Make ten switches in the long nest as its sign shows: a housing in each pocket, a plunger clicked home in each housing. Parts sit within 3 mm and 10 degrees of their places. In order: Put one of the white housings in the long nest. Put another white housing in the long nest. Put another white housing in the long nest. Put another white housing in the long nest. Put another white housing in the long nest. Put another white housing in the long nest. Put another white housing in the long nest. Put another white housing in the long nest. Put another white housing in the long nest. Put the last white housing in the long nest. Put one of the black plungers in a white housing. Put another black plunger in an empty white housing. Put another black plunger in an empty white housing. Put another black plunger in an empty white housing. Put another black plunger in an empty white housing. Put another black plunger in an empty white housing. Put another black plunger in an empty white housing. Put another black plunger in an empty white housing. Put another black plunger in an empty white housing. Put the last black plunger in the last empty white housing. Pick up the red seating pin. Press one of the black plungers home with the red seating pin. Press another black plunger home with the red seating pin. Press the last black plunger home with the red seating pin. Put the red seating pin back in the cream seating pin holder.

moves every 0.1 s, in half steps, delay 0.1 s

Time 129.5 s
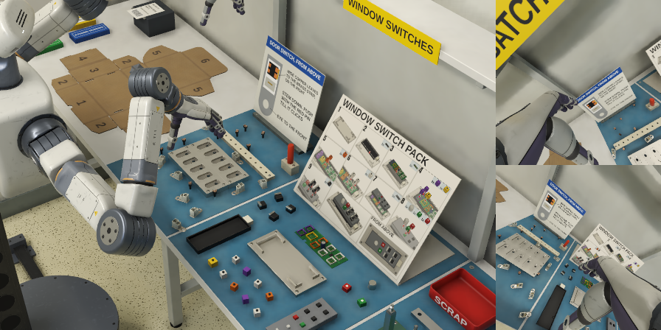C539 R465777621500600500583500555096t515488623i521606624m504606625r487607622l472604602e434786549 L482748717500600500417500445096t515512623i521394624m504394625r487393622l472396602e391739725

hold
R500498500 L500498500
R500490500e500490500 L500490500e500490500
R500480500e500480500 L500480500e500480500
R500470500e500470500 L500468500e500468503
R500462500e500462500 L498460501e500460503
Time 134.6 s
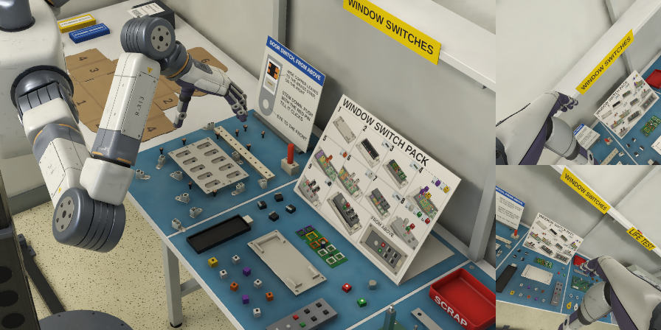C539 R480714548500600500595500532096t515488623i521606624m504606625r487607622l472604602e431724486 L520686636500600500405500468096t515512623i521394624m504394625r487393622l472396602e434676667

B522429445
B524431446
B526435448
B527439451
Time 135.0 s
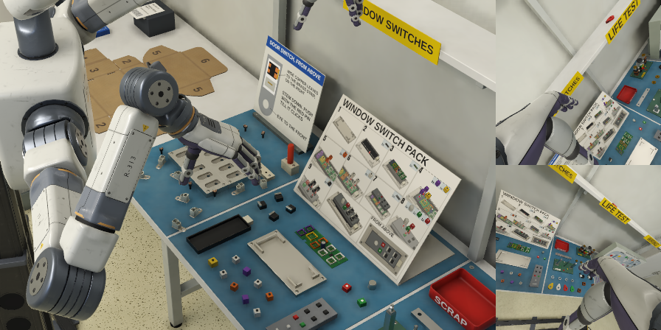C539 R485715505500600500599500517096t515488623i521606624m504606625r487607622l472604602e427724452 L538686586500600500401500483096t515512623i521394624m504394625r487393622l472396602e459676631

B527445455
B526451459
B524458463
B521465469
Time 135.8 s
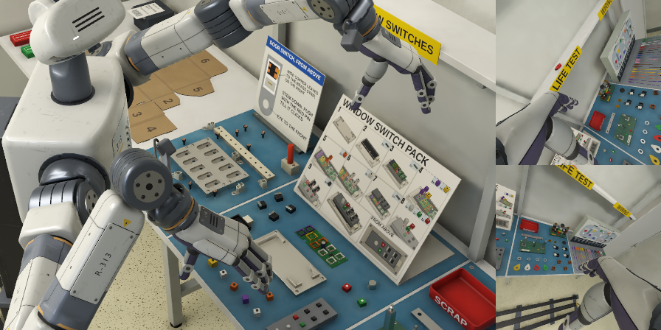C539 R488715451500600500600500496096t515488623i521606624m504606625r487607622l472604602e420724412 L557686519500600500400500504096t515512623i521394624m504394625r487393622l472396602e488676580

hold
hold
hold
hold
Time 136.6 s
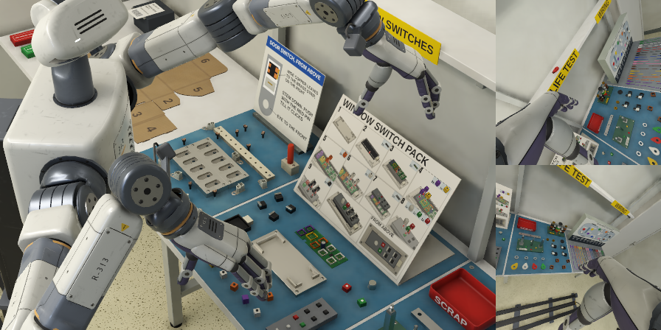C539 R488715449500600500600500495096t515488623i521606624m504606625r487607622l472604602e419723411 L558686517500600500400500505096t515512623i521394624m504394625r487393622l472396602e489676578

hold
Li499500500m500504500
Li498500500m500524497r500516501l500505502
Li496500500m501551480r500543492l502529507
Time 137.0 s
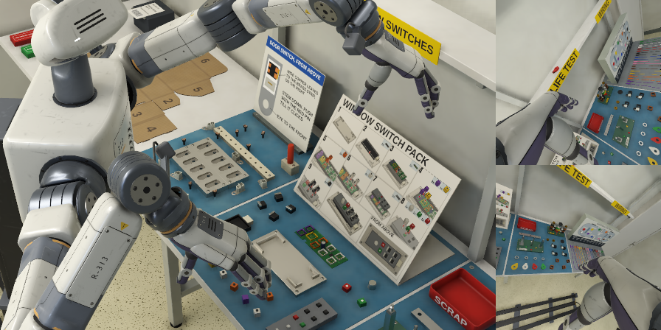C539 R487714450500600500600500495096t515488623i521606624m504606625r487607622l472604602e419723411 L557685517500600500400500505096t515512623i521394624m504394625r487393622l472396602e489676578

Li495500500m502555456r502562465l506558491
Lm502535456r503549448l507559463
Lm501513473l505534455
Lr501504479l501507468
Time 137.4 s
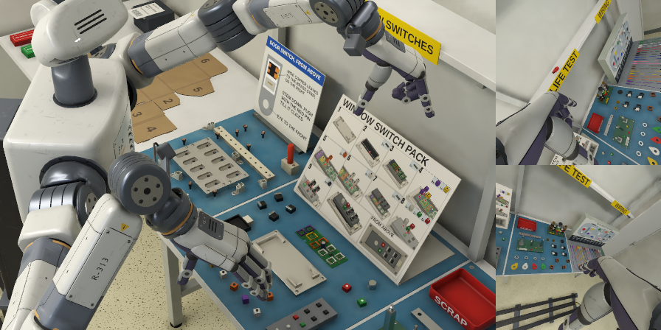C539 R488715450500600500600500495096t515488623i521606624m504606625r487607622l472604602e419723411 L558686517500600500400500505074t515512623i516395624m505451594r488449602l475442604e489676578

Lm500501495l500499489
Lr500499495l501500495
L500502497l500500497
L499506493497502503500r500500498l500500498
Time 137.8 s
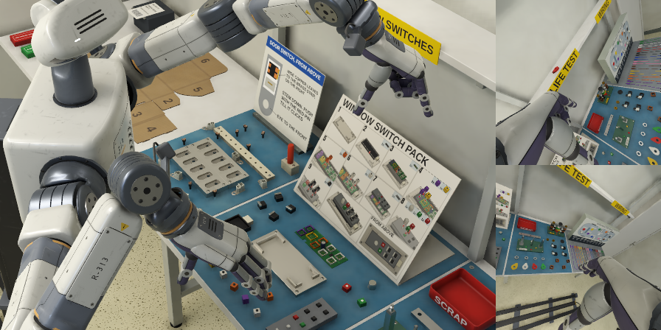C539 R488714450500600500600500495096t515488623i521606624m504606625r487607622l472604602e419723411 L558686517500600500400500505071t515512623i515396624m506457576r490460569l479461563e489676578

L497512487494504505500l500500499
L497520479490506506500
L495526470487508509500
L493532461484510512500
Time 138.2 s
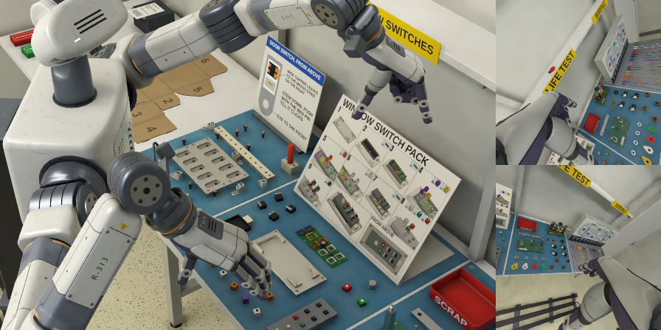C539 R487714450500600500600500495096t515488623i521606624m504606625r487607622l472604602e419723411 L557688514497600496400498508071t515512623i515396624m506456574r490460566l479461560e490677578

L488538452479512516500
L481542445475514520500
L477542440469516522500
L470540436464516526500
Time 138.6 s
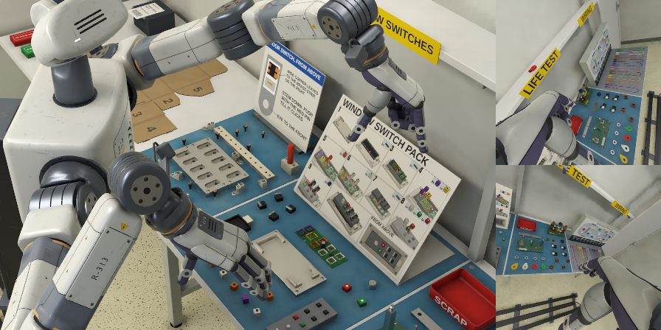C539 R487714450500600500600500495096t515488623i521606624m504606625r487607622l472604602e419723411 L555694506489598485402491515071t515512623i515396624m506456574r490460567l479461560e494682578

L466538434460514530500
L461530433458514534500
L458520433453514538500
L452510436449512542500
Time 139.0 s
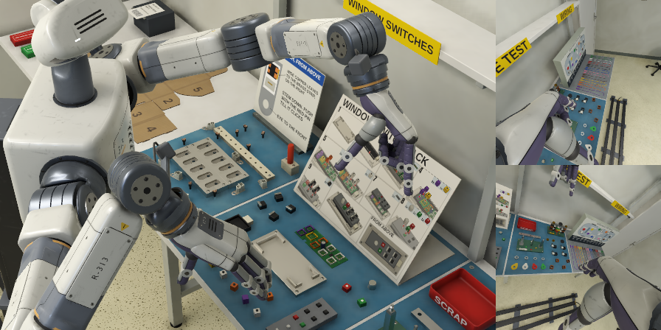C539 R488714450500600500600500495096t515488623i521606624m504606625r487607622l472604602e419723411 L547702491466586461408477531071t515512623i515396624m506456574r490460567l479461560e499691580

L453498443446510547500
L454482453442508553500
L463468466439508558500
L470456484438506562500
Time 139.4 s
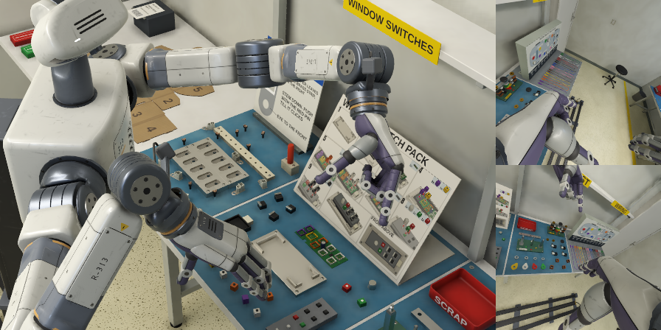C539 R487714450500600500600500495096t515488623i521606624m504606625r487607622l472604602e419723411 L538701479443558441418466546071t515512623i515396624m506456574r490460567l479461560e505705582

L483446502436506566500
L495438525437506568500
L511436552437506571500e507602526
L523440578435508572500e502606533
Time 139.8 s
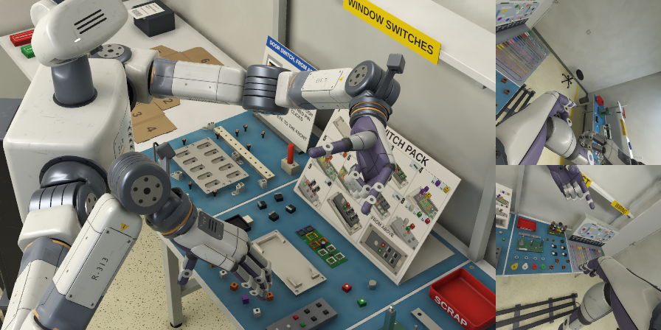C539 R488715450500600500600500495096t515488623i521606624m504606625r487607622l472604602e419723411 L532688477428493431439460568071t515512623i515396624m506456574r490460567l479461560e508723585

L535450605434510571500e495612534
L545464628434512568500e485618534
L549480648436514564500e475618535
L551494668435516559500e466618537
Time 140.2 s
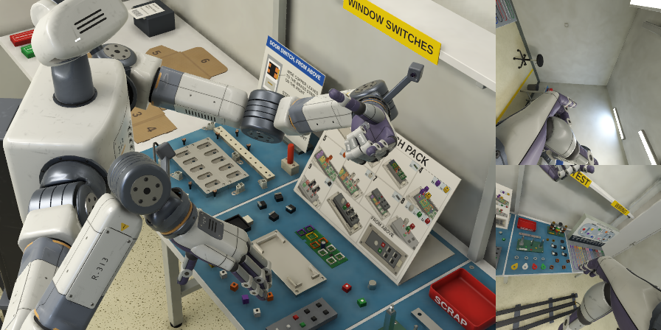C539 R488714450500600500600500495096t515488623i521606624m504606625r487607622l472604602e419724411 L537676493439440448458468585071t515512623i515396624m506456574r490460567l479461560e507744592

L548512683435514554500e455618539
L547530697437512552500e445616543
L544548709436510551500e433614545
L536564712437510547500e425606544
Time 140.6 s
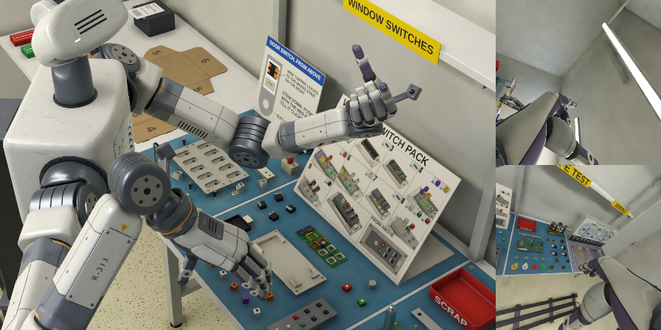C539 R488715450500600500600500495096t515488623i521606624m504606625r487607622l472604602e419724411 L549675535472404493475500597071t515512623i515396624m506456574r490460567l479461560e499768601

L526580713440508544500e416602547
L514590714442508543500e406596547
L497598707445508540500e398586547
L482600699446506536500e390576548
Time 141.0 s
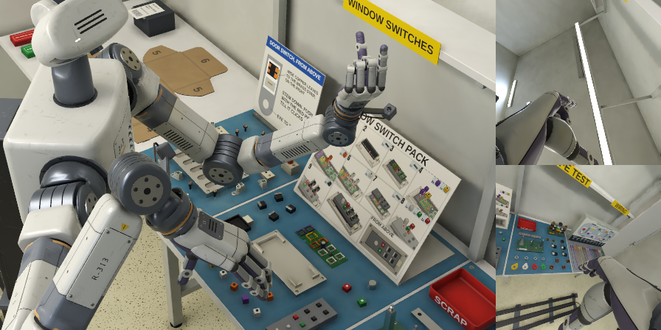C539 R488715450500600500600500495096t515488623i521606624m504606625r487607622l472604602e419724411 L556690578503406533476532592071t515512623i515396624m506456574r490460567l479461560e482788611

L466602689452506534500e383566549
L451596672455508531500e379556550
L441588655458510528500e376544550
L434578637463512527500e376532550
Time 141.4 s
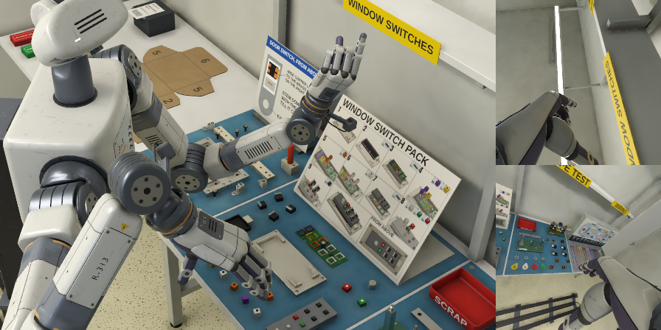C539 R488714450500600500600500495096t515488623i521606624m504606625r487607622l472604602e419724411 L551710617527425561470553579071t515512623i515396624m506456574r490460567l479461560e460801621

L432568617467518526500e376520550
L437562598468528528500e376508552
L446560579468538533500e379494553
L462564560469550540500e383484554
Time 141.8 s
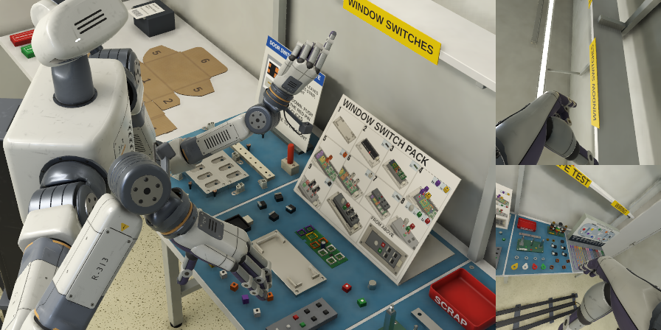C539 R488714450500600500600500495096t515488623i521606624m504606625r487607622l472604602e419724411 L538725642548448571469565569071t515512623i515396624m506456574r490460567l479461560e434806632

L473572545467558547500e390474553
L481582536467556553500e403470547
L481592536466548559500e417470535
L476602545467538560500e429472525
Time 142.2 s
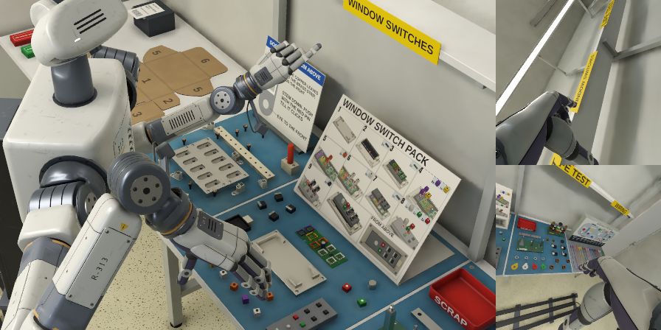C539 R487714450500600500600500495096t515488623i521606624m504606625r487607622l472604602e419724411 L533741651582483554472571564071t515512623i515396624m506456574r490460567l479461560e412801643

L467608560467524563500e435474517
L455610571467514563500e441474512
L443606581469504562500e446476505
L427606590467496560500e447474503
